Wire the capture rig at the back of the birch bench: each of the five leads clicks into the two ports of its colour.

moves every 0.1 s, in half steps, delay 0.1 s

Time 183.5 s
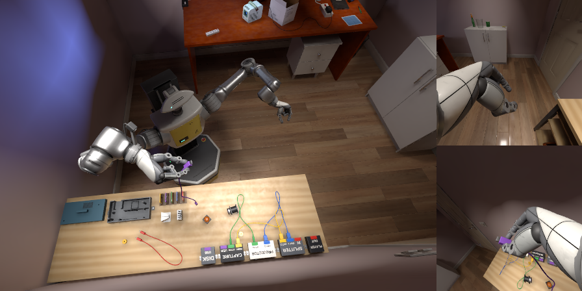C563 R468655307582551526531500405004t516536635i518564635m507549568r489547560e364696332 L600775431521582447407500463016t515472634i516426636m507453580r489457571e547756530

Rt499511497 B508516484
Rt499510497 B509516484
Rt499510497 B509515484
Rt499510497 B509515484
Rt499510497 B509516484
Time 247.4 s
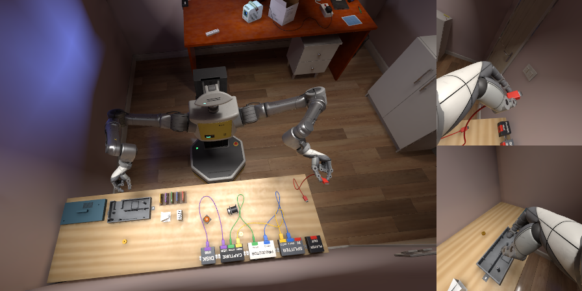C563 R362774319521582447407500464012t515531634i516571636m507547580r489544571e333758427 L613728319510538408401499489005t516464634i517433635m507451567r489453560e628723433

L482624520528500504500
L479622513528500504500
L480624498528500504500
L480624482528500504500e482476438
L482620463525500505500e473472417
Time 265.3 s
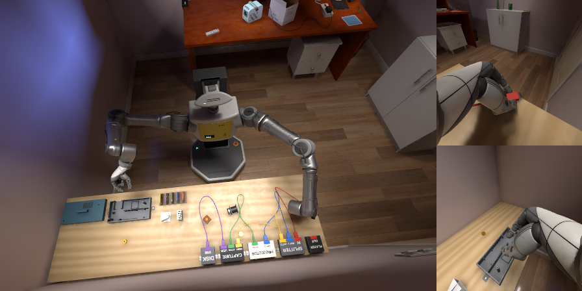C563 R362774319521582447407500464012t515531634i516571636m507547580r489544571e333758428 L641831299544582463441496420007t516467634i517433635m507453579r489456571e608747368

Lt500492498i501507498m500500497r500500497
Lt501484495i502515495m500500497r500500497
Lt502476492i504523491m500500497r500500497
Lt502475491i504524490m500500497r500500497
L501498503t502475491m500500497r500499497
L501494503t502476491m500500497r500499497
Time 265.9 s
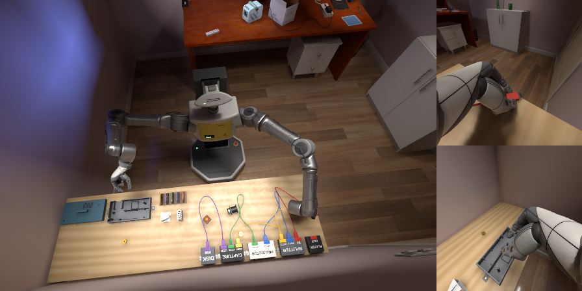C563 R362775319521582447407500464012t515531634i516571636m507547580r489544571e333758428 L641831299544582463441496420005t516465634i517434635m507452573r489456565e608747368

L501486503t502476491m500500497r500499497
L500474500t502476491m500500497
L498462499500502500500t502476491m500499497r500499498
L494454494500512500500t502476491
L490452490500526500500t502476491r500499499
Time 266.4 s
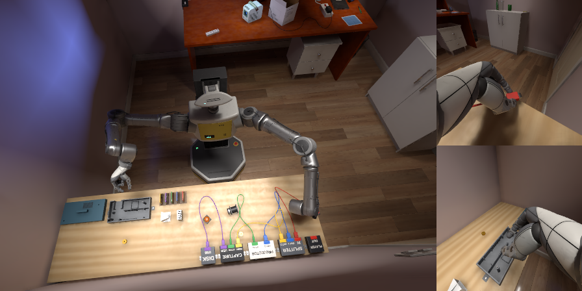C563 R362775319521582447407500464012t515531634i516571636m507547580r489544571e333758428 L641825298544582462439496421006t516465634i517434635m507452568r489454561e608744370

L482462479500538500500t502476491
L474476468500544500500t502476491
L473488462498548499500t502476491
L471496461497548501500t502476491
L472500460499548502500t502476491
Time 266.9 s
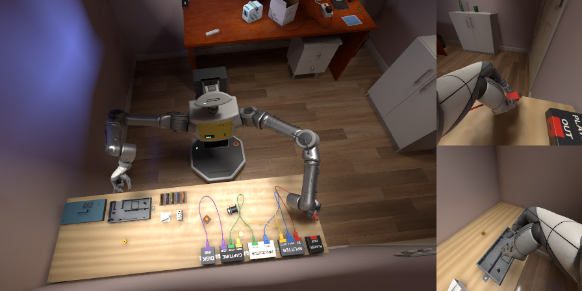C563 R362775319521582447407500464012t515531634i516571636m507547580r489544571e333758427 L634818290527582449414496449006t516465634i517434635m507451568r489454560e611737375

L476504457500548500500t502476491
L483514456498542499500t502476491
L491522458498532499500t502476491e496516486
L496528466499518502500t502476491
L500530475t502476491
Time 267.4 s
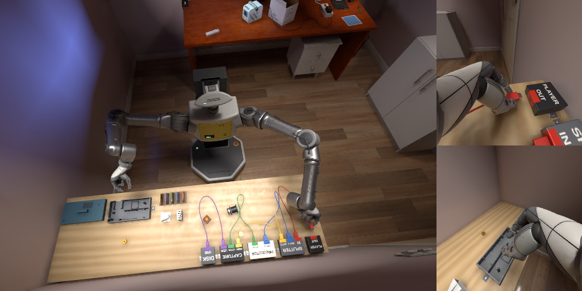C563 R362774319521582447407500464012t515531634i516571636m507547580r489544571e333758427 L628822278507582443402496482006t516465634i517434635m507451568r489454560e612738376

L503524486t502476491
L500514491t502476491
L501504498t502476491
Lt502476491
Lt502476491
Lt501476491
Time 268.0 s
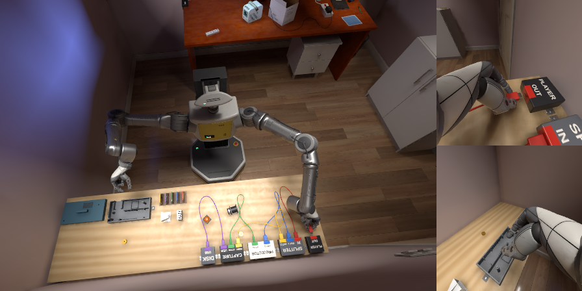C563 R362775319521582447407500464012t515531634i516571636m507547580r489544571e333758428 L628827274506582443401496483006t516465634i517434635m507451568r489454560e610742373

Lt501476491
Lt501476491
Lt501476491
Lt501476491
L500498500t501476491
L501500494501504498500t501476491
L502500488502506496500t501476491i504523491
L501500485t501477491
L501498485499500497500t501477491
L502500492t501477492
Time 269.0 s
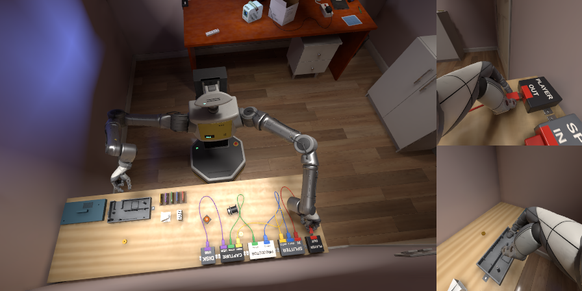C563 R362775319521582447407500464012t515531634i516571636m507547580r489544571e333758428 L628827272506582443401497486006t516465634i517434635m507451568r489454560e609743371

L504502497t501477492
L505506496t501477492
L505506496t501477491
L502500496t501477491
L499496493t501477491i504522491
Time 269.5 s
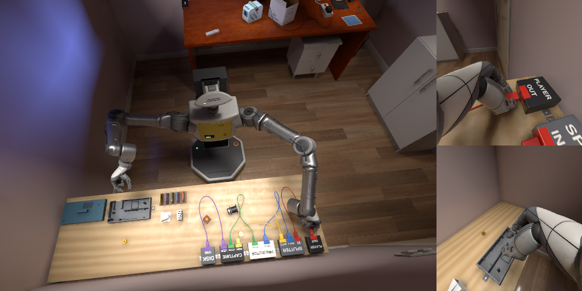C563 R362775319521582447407500464012t515531634i516571636m507547580r489544571e333758427 L629828270507582443401498486006t516465634i517434635m507451568r489454560e609744370

Lt501477491
L500498496t501477492
Lt501477492
Lt501477492
Lt501477492
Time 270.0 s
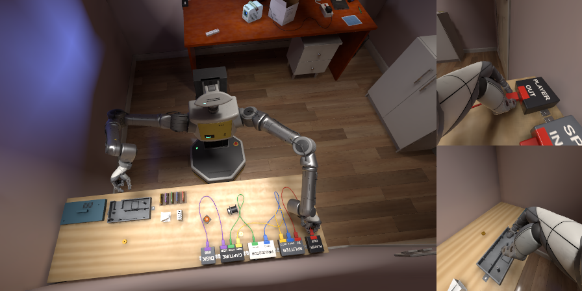C563 R362775319521582447407500464012t515531634i516571636m507547580r489544571e333758427 L629827270507582443401498485006t516465633i517434635m507451568r489454560e608744369

Lt501476492
Lt501476492
Lt501476492
Lt501476491
Lt501476491
Lt501476491
Lt501476491
Lt501476491
Lt501476491
Lt501476491
Lt501476491
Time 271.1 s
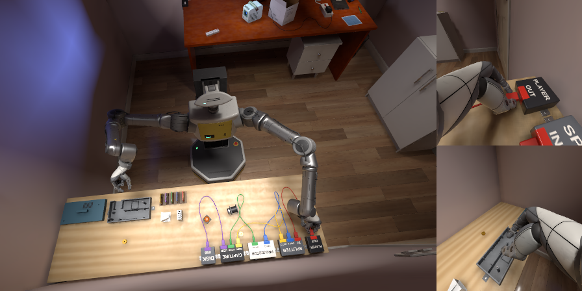C563 R362774319521582447407500464012t515531634i516571636m507547580r489544571e333758427 L629827270507582443401498485006t516465634i517434635m507451568r489454560e608744369

Lt501476491
Lt501476491
Lt501476491
Lt501476491
Lt501476491
Lt501476491
Lt501476491
Lt501476491
Lt501476491
Lt501476491
Lt501476491
Lt501476491
Lt501476491
Lt501476491
Lt501476491
Lt501476491
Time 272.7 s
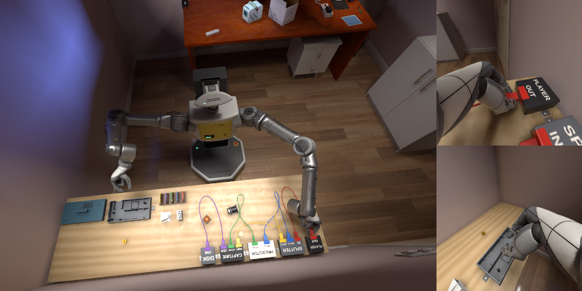C563 R362774319521582447407500464012t515531634i516571636m507547580r489544571e333758427 L629827270507582443401498485006t516465634i517434635m507451568r489454560e608744369

Lt501476491
Lt501476491
Lt501476491i504522492
Lt501476491
Lt501476491
Lt500477491
Lt500477492
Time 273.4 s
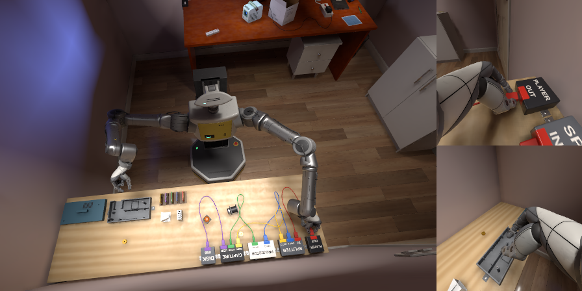C563 R362774319521582447407500464012t515531634i516571636m507547580r489544571e333758427 L629827270507582443401498485006t516465634i517433635m507451568r489454560e608744369

Lt500477492
Lt500478492
Lt500477492
Lt500477492
Lt500477492
Lt500477492
Lt500477491
Lt500477491
Lt500477491
Lt500478492
Lt500478492i503524491
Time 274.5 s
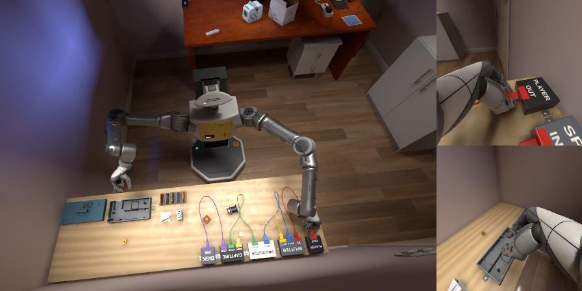C563 R362774319521582447407500464012t515531634i516571636m507547580r489544571e333758427 L629827270507582443401498485006t516464634i517433636m507451568r489454560e608744369

Lt500478492
L499500497t502470487i506531486
L500502496t503461481i508539479
L499502493t503461480i508540478
L499502490t504460479i508540478
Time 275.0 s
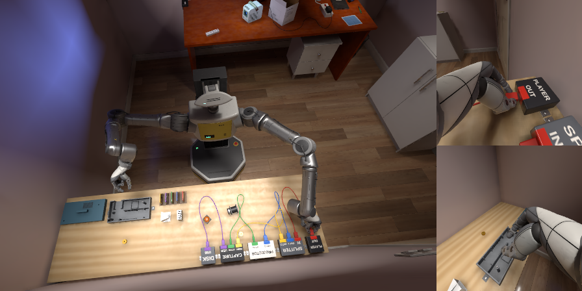C563 R362774319521582447407500464012t515531634i516571636m507547580r489544571e333758427 L629828270507582443401498485005t516464634i517434635m507451568r489454560e608745369

L501504487t504460480
L501504485t503461480i508541478
L502506480t505461480
L503506479t505461480
L503506481t505460480
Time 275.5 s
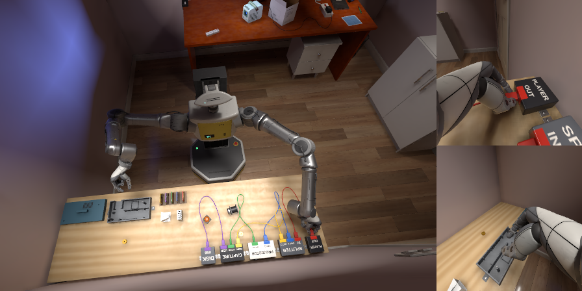C563 R362774320521582447407500464012t515531634i516571636m507547580r489544571e333758427 L629828268507582443401498485005t516464634i517434635m507451568r489454560e607746368

Lt505460480
Lt505460480
Lt505460480
Lt505460480
Lt505460480
Lt505460480
L504504489t504465484i507536482
L504502497t503473489i506529488
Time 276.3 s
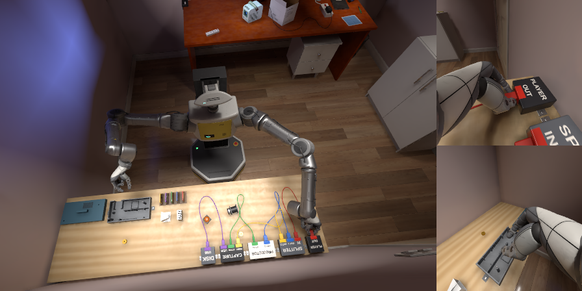C563 R362774320521582447407500464012t515531634i516571636m507547580r489544571e333758427 L629828268507582443401498485005t516464634i517434635m507451568r489454560e607746367

L504500502t502481493i504521492
L503498504t501485495i503517494
L502498505t501488497i502514496
Lt501489498i502512497
L500498504t501490498i502510498
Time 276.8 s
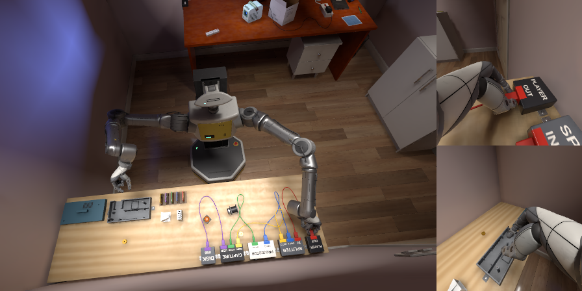C563 R362775319521582447407500464012t515531634i516571636m507547580r489544571e333758427 L629828268507582443401498486006t516465634i517434635m507451568r489454560e608745368

Lt501491498i502509498
Lt501492497i501509497
Lt501493498m500500501
Lt501493498i501508497r500500501
Li501507498m500501502
Lt501493498r500501502
Lt500496499i500504499r500500501
Lt500499500i500501500m500499499r500500499
Lt500501500i500499500
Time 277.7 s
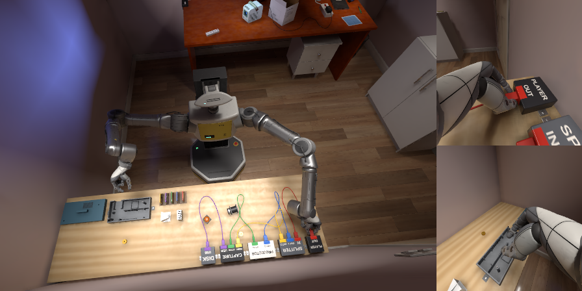C563 R362775319521582447407500464012t515531634i516571636m507547580r489544571e333758428 L629828268507582443401498486007t516466634i517433636m507452569r489454562e608745369

hold
Lt500501500i500499500
Lt500501500
Lt500504500i500496500
Lm500500502r500501504
Lm500503505r500503507
Li499499500m499502508r500503507
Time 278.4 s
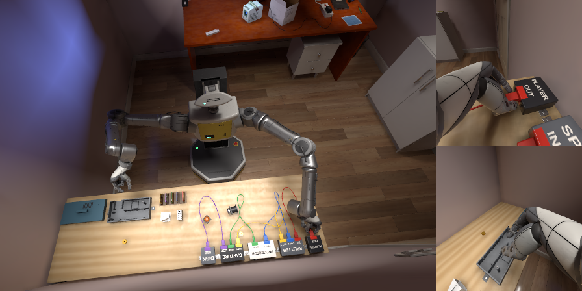C563 R362775319521582447407500464012t515531634i516571636m507547580r489544571e333758428 L629828269507582443401498486014t515471634i517428636m507451569r489454561e608745369

Lm499501508r500501506
L502498501r500500504
L502494501
L501484503m500500502
L499468506r500500501
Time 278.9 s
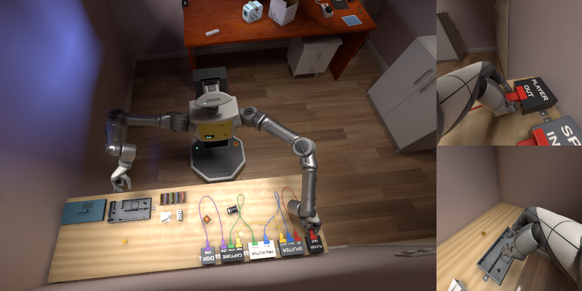C563 R362775319521582447407500464012t515531634i516571636m507547580r489544571e333758428 L629828268507582443401498486015t515471634i516427636m507453578r489457570e608745369

L498448512
L494432524m500499501
L491422541e515448543
L487418557e519442556
L483420573e524444568
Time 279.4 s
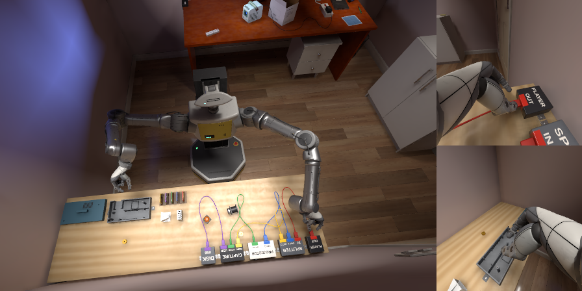C563 R362775319521582447407500464012t515531634i516571636m507547580r489544571e333758428 L628813273507582443401498486015t515472634i516427636m507453580r489457571e611736376

L481424585502500501500
L480430590
L478434593
L478436593
L477436595
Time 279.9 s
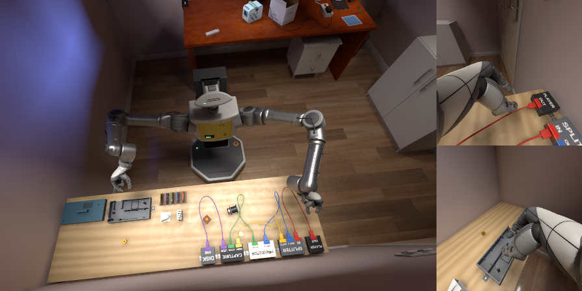C563 R362775319521582447407500464012t515531634i516571636m507547580r489544571e333758427 L622793295507582443401498486015t515472634i516427636m507453580r489457571e619723397

L479436596e524488584
L479436596e523496583
L477438595e522506581
L478442590e521514573
L482448579
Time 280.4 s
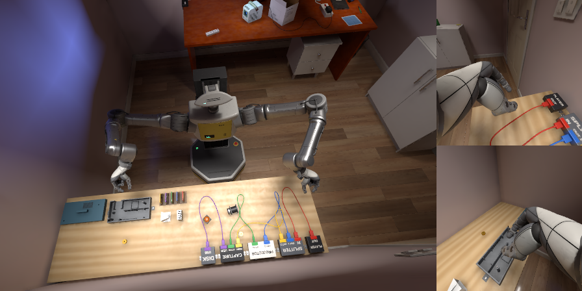C563 R362775319521582447407500464012t515531634i516571636m507547580r489544571e333758427 L616776320506582442401498486015t515472634i516427636m507453580r489457571e626722421

L487456566
L489468549
L492478535
L495486522
L498492512
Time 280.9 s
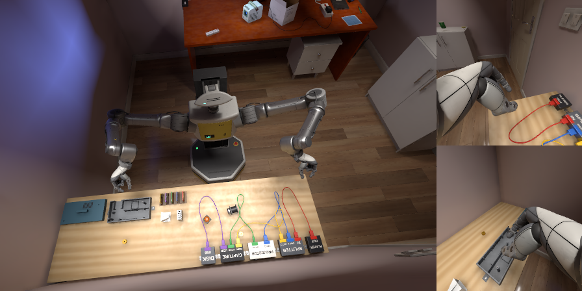C563 R362774319521582447407500464012t515531634i516571636m507547580r489544571e333758427 L613766336506582443401498486015t515472634i516427636m507453580r489457571e630727433

hold
L501498503
hold
hold
hold
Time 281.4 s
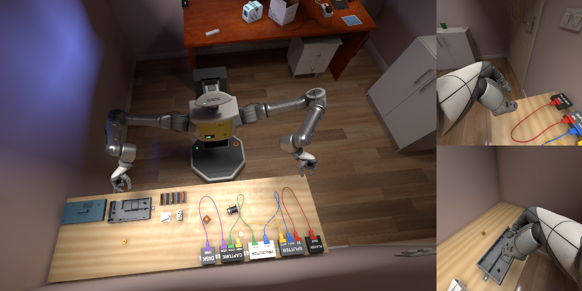C563 R362775319521582447407500464012t515531634i516571636m507547580r489544571e333758427 L612765337506582443401498486015t515472634i516427636m507453580r489457571e630727434

hold
hold
hold
hold
hold
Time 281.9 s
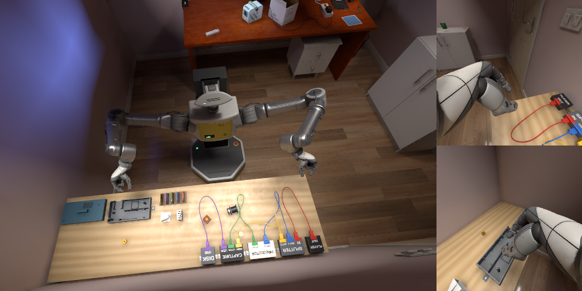C563 R362774319521582447407500464012t515531634i516571636m507547580r489544571e333758427 L612765337507582443401498486015t515472634i516427636m507453580r489457571e630727434

done
